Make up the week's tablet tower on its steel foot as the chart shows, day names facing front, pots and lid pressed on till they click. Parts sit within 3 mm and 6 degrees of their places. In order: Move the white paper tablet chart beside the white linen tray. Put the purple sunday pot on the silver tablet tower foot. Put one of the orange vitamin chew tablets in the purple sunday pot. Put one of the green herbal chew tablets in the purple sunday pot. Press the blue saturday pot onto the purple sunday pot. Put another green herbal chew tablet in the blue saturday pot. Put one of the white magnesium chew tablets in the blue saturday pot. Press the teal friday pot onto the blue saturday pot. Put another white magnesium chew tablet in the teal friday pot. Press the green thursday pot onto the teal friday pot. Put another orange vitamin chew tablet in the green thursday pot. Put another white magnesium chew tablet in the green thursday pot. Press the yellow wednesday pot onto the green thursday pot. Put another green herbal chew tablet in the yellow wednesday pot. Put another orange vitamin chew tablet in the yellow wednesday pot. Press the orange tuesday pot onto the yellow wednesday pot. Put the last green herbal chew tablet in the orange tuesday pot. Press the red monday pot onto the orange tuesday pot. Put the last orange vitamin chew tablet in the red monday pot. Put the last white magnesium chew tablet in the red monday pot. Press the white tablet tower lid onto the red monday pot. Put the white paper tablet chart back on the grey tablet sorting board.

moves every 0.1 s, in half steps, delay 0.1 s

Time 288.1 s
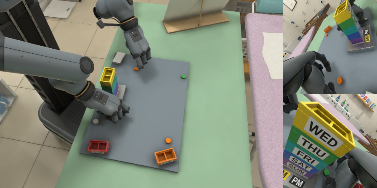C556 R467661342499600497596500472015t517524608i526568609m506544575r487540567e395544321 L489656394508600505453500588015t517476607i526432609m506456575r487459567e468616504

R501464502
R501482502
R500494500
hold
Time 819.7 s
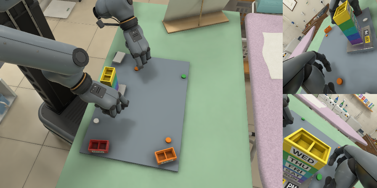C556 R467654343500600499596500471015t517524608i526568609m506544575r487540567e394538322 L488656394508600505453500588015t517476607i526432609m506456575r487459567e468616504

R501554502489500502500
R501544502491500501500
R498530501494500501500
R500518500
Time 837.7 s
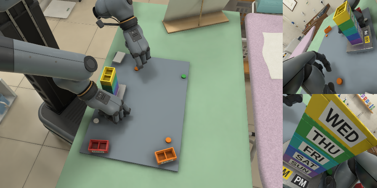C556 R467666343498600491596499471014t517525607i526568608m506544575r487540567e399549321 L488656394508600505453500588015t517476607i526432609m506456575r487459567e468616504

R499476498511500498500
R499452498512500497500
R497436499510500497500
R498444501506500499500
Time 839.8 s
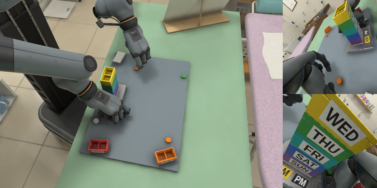C556 R467666343498600491596499470014t517525607i526568609m506544575r487540567e399549321 L488656394508600505453500588015t517476607i526432609m506456575r487459567e468616504

R499492498507500500500
R499474498512500500500
R501450497512500497500
R500438500512500497500
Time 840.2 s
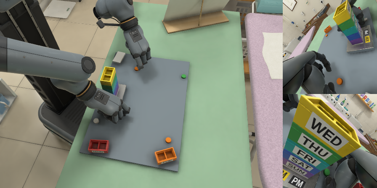C556 R467663343498600496596500471015t517524608i526568609m506544575r487540567e397547321 L489656394508600505453500588015t517476607i526432609m506456575r487459567e468616504

R498446501
R498464501
R500482500
hold
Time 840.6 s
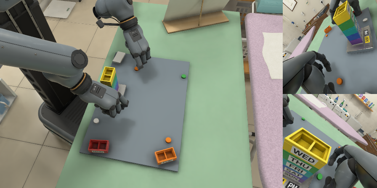C556 R467653343499600500596501470015t517524608i526568609m506544575r487540567e392539321 L488656394508600505453500588015t517476607i526432609m506456575r487459567e468616504

hold
hold
R500516500496500500500
R501536502491500501500
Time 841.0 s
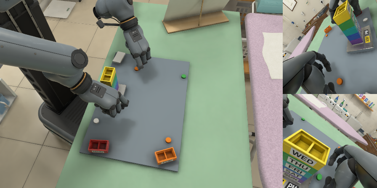C556 R467653343499600500595501470015t517524608i526568609m506544575r487540567e391538321 L488656394508600505453500588015t517476607i526432609m506456575r487459567e468616504

R501552502489500502500e533536504
R501554502489500502500
R501544502492500502500
R499530503494500501500
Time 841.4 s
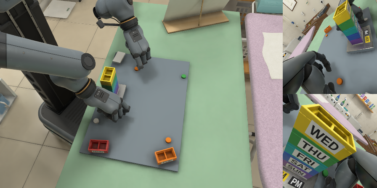C556 R467664343498600493596500471015t517524608i526568609m506544575r487540567e397545321 L488656394508600505453500588015t517476607i526432609m506456575r487459567e468616504

R499520498
R497514499
R497510499
hold
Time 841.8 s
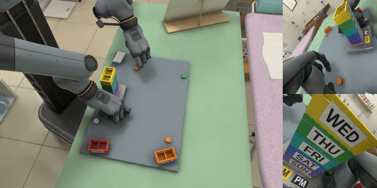C556 R467666343498600490596499471014t517525607i526568608m506544575r487540567e399549322 L488656395508600505453500588015t517476607i526432609m506456575r487459567e468616504

hold
R499494498506500499500
R498476497512500497500
R501452497512500497500
R499438498511500498500
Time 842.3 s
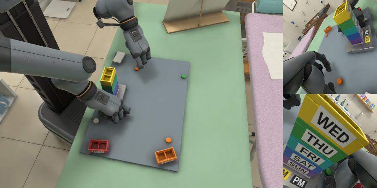C556 R467664343499600495596500471015t517524608i526569609m506544575r487540567e397547321 L489656394508600505453500588015t517476607i526432609m506456575r487459567e468616504

R498444501
R499462503
R500484500
R502496499
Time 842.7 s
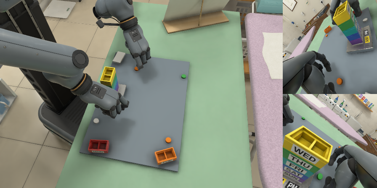C556 R467653343500600500596500470015t517524608i526569609m506544575r487540567e392539321 L488656394508600505453500588015t517476607i526432609m506456575r487459567e468616504

hold
hold
R499516503498500501500
R499534503494500501500
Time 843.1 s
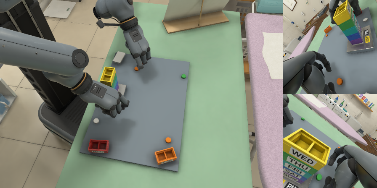C556 R467653343499600500596500470015t517524608i526569609m506544575r487540567e392538321 L488656394508600505453500588015t517476607i526432609m506456575r487459567e468616504

R499550503490500503500
R501554502489500502500
R501542502493500500500
R498528501496500500500
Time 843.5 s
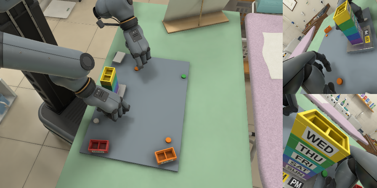C556 R467662343498600494596500471015t517524608i526569609m506544575r487540567e397546321 L488656394508600505453500588015t517476607i526432609m506456575r487459567e468616504

R500518500
R501514502
R498510501
hold
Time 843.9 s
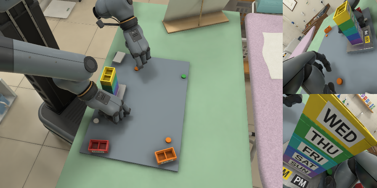C556 R467666343498600492596500470014t517525607i526568609m506544575r487540567e399549321 L488656394508600505453500588015t517476607i526432609m506456575r487459567e468616504

hold
R497494499504500500500e498488501
R499476498509500499500e487474498
R501450497511500498500e475460496
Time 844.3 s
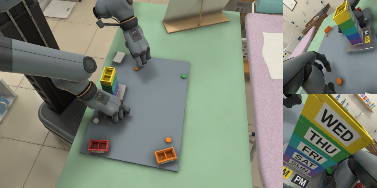C556 R467665343498600494596500470015t517525608i526568609m506544575r487540567e398548321 L488656394508600505453500588015t517476607i526432609m506456575r487459567e468616504

R498438501511500498500e471452498
R498444501e481456504
R500462500
R502482499
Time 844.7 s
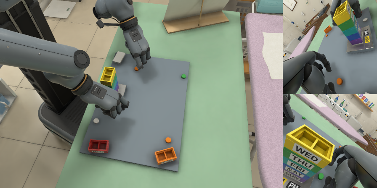C556 R467654343499600500595500470015t517524608i526568609m506544575r487540567e393539321 L488656394508600505453500588015t517476607i526432609m506456575r487459567e468616504

hold
hold
hold
R498516501496500500500
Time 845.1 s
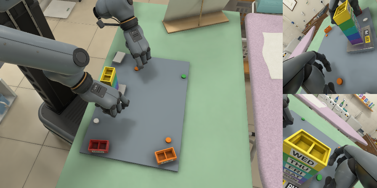C556 R467653343499600500595501470015t517524608i526568609m506544575r487540567e393537322 L488656394508600505453500588015t517476607i526432609m506456575r487459567e468616504

R499534503492500502500
R499550503490500503500
R500554500489500502500
R500544500
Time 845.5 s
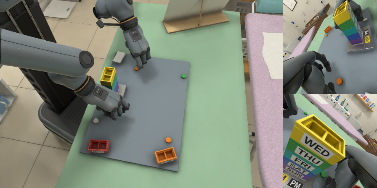C556 R467661343497600494596501470015t517524608i526568609m506544575r487540567e396542322 L488656394508600505453500588015t517476607i526432609m506456575r487459567e468616504

R500528500496500500500
R498520501
R498514501
R498510501
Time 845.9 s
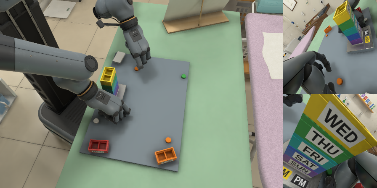C556 R467666343497600491595500470015t517525608i526568609m506544575r487540567e400548322 L488656394508600505453500588015t517476607i526432609m506456575r487459567e468616504

hold
hold
R497494499504500500500
R497476499511500498500
R499452498512498497500
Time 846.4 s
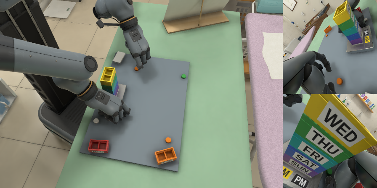C556 R467666343498600492595500470015t517525608i526568609m506544575r487540567e399548321 L488656394508600505453500588015t517476607i526432609m506456575r487459567e468616504

R497438499510498497500
R500444500506500499500
R501462502
R501482502
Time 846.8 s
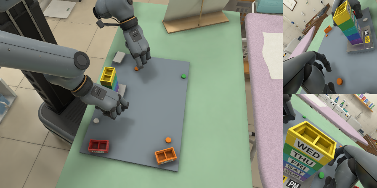C556 R467655343500600499596500471015t517524608i526569609m506544575r487540567e393540321 L488656394508600505453500588015t517476607i526432609m506456575r487459567e468616504

R500496500500500500500
hold
R500500500
R500502500
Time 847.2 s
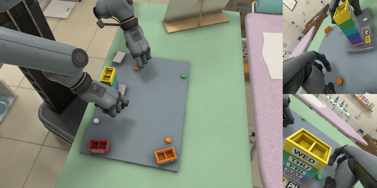C556 R467653343499600500596501471015t517524608i526569609m506544575r487540567e392538321 L489656394508600505453500588015t517476607i526432609m506456575r487459567e468616504

R501516502496500500500
R503532501492500502500
R502548499492500502500e534532506
R500554500491500501500e531534505
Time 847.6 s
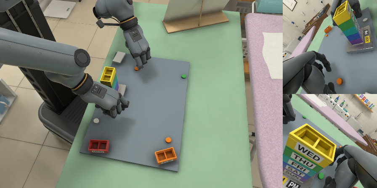C556 R467656343499600497596500471015t517524608i526569609m506544575r487540567e394541321 L488656394508600505453500588015t517476607i526432609m506456575r487459567e468616504

R498544501492500502500e523534503
R498528501494500501500
R500518500
R500514500
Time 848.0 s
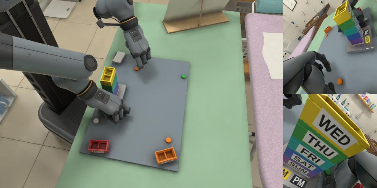C556 R467666343497600491596500471015t517524608i526569609m506544575r487540567e399547322 L489656394508600505453500588015t517476607i526432609m506456575r487459567e468616504

hold
hold
hold
R497492499504500500500
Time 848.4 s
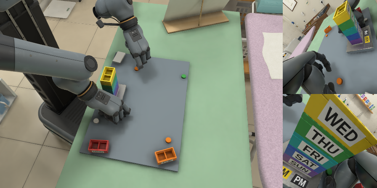C556 R467666343498600491596499471014t517525607i526568609m506544575r487540567e400549322 L488656394508600505453500588015t517476607i526432609m506456575r487459567e468616504

R497476499511500498500
R501452497512500497500
R499438498511500498500
R500444500506500499500
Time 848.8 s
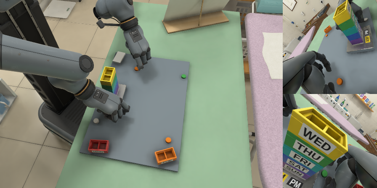C556 R467660342499600498596500471015t517524608i526568609m506544575r487540567e396544321 L488656394508600505453500588015t517476607i526432609m506456575r487459567e468616504

R501464502
R501482502
hold
hold
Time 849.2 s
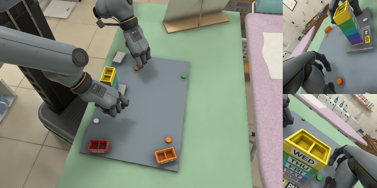C556 R467653343500600500596500471015t517524608i526568609m506544575r487540567e392538321 L488656394508600505453500588015t517476607i526432609m506456575r487459567e468616504

hold
R500516500497500502500
R500534500492500502500
R500550500492500502500
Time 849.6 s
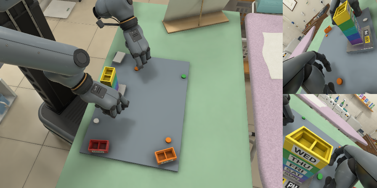C556 R467655343499600498596501471015t517524608i526568609m506544575r487540567e393539321 L488656394508600505453500588015t517476607i526432609m506456575r487459567e468616504

R501554502492500502500
R498544501492500502500
R498528501e516520504
R498518501497500499500e515512505
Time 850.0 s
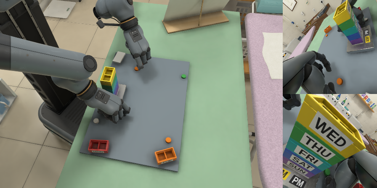C556 R467665343497600492596501471015t517524608i526568609m506544575r487540567e398547322 L488656394508600505453500588015t517476607i526432609m506456575r487459567e468616504

R500514500e508510502
R498510501e505510501
Re503506501
hold
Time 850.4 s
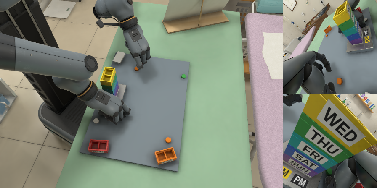C556 R467666343498600491596500471014t517525607i526568608m506544575r487540567e400548322 L488656395508600505453500588015t517476607i526432609m506456575r487459567e468616504

hold
R498494501504500500500
R497476499511500498500
R501452497511500498500
R499436498510500497500
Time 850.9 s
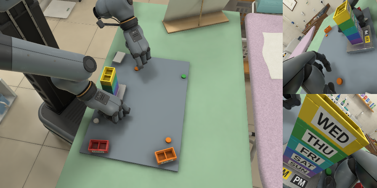C556 R467665343498600495596500471015t517524608i526568609m506544575r487540567e398546322 L488656394508600505453500588015t517476607i526432609m506456575r487459567e468616504

R498444501
R501462502
R502482499
hold
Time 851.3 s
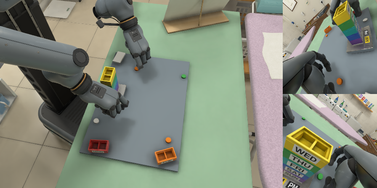C556 R467653343500600499596500471015t517524608i526568609m506544575r487540567e393538321 L488656394508600505453500588015t517476607i526432609m506456575r487459567e468616504

R500502500
hold
hold
hold
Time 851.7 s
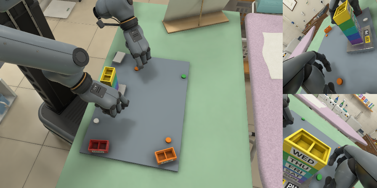C556 R467653343500600499596500471015t517524608i526568609m506544575r487540567e393537322 L488656394508600505453500588015t517476607i526432609m506456575r487459567e468616504

R498516501497500502500
R499534503492500502500
R499550503490500503500
R501554502492500502500
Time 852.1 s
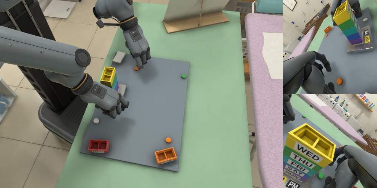C556 R467656343498600497596501471015t517524608i526568609m506544575r487540567e395540322 L488656394508600505453500588015t517476607i526432609m506456575r487459567e468616504

R500544500494500501500
R498528501496500500500
R498518501
R500514500
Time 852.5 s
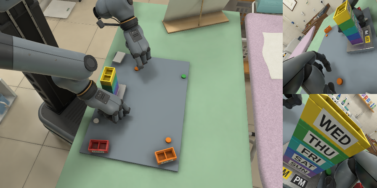C556 R467666343497600492596501471015t517524608i526568609m506544575r487540567e400547322 L488656394508600505453500588015t517476607i526432609m506456575r487459567e468616504

R498510501
hold
hold
R498494501504500500500
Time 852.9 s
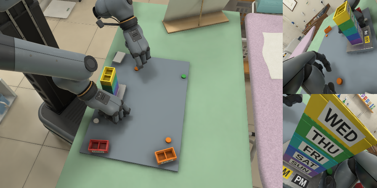C556 R467666343498600492596500470014t517525607i526568608m506544575r487540567e400548322 L488656394508600505453500588015t517476607i526432609m506456575r487459567e468616504

R497476499509500499500
R499452498510500497500
R500438500510500497500
R500444500
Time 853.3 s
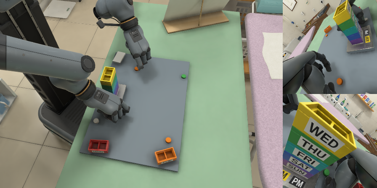C556 R467661343499600497596500470015t517524608i526568609m506544575r487540567e396544321 L489656394508600505453500588015t517476607i526432609m506456575r487459567e468616504

R500462500e489468504
R500482500e499480505
hold
hold
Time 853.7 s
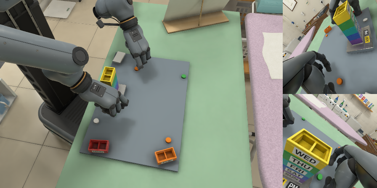C556 R467653343500600499595500470015t517524608i526568609m506544575r487540567e393537322 L488656394508600505453500588015t517476607i526432609m506456575r487459567e468616504

R500500500502500499500
hold
hold
R500518500497500502500
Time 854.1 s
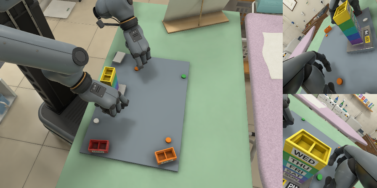C556 R467653343500600500595500470015t517524608i526568609m506544575r487540567e393537322 L488656394508600505453500588015t517476607i526432609m506456575r487459567e468616504

R500536500490500503500
R500550500489500504500
R501554502490500503500
R501544502492500502500
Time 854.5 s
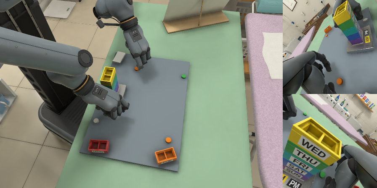C556 R467659343497600495596501470015t517524608i526568609m506544575r487540567e397542322 L488656394508600505453500588015t517476607i526432609m506456575r487459567e468616504

R500528500496500500500
R500518500497500499500
R498514501
hold
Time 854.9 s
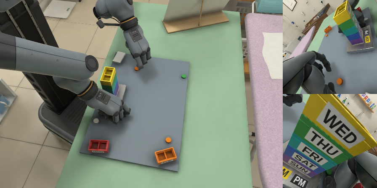C556 R467666343497600491596500470015t517524608i526568609m506544575r487540567e400548322 L488656394508600505453500588015t517476607i526432609m506456575r487459567e468616504

R498510501
hold
hold
R497494499506500499500
R497476499511500498500
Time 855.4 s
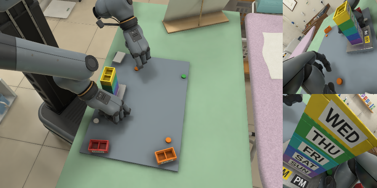C556 R467666343497600491595500470014t517525607i526568608m506544575r487540567e400548322 L488656394508600505453500588015t517476607i526432609m506456575r487459567e468616504

R499452498512500497500
R497438499511498496500
R498444501e479454503
R500462500503500501500
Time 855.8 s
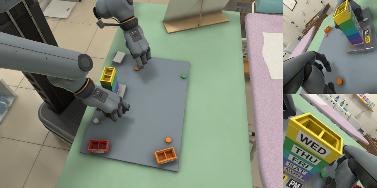C556 R467658343500600499596500471015t517524608i526568609m506544575r487540567e394542321 L488656394508600505453500588015t517476607i526432609m506456575r487459567e468616504

R503482501
hold
hold
hold
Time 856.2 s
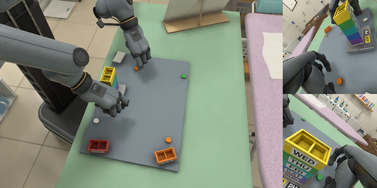C556 R467653343499600500596501471015t517524608i526568609m506544575r487540567e393537322 L489656394508600505453500588015t517476607i526432609m506456575r487459567e468616504

R498516501496500500500
R498534501491500501500
R500548500489500502500
R500554500490500503500
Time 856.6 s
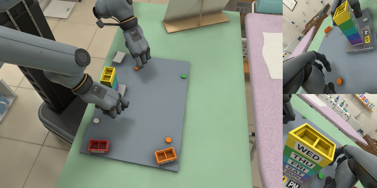C556 R467656343499600497596500471015t517524608i526568609m506544575r487540567e395540322 L488656394508600505453500588015t517476607i526432609m506456575r487459567e468616504

R500544500492500502500
R498530501
R500518500497500499500
R501512502
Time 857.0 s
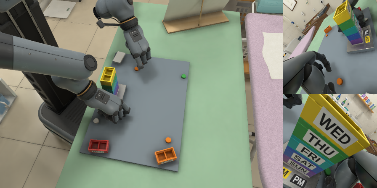C556 R467666343497600492596500471015t517524608i526568609m506544575r487540567e400547322 L489656394508600505453500588015t517476607i526432609m506456575r487459567e468616504

R498510501
hold
hold
R498492501505500501500
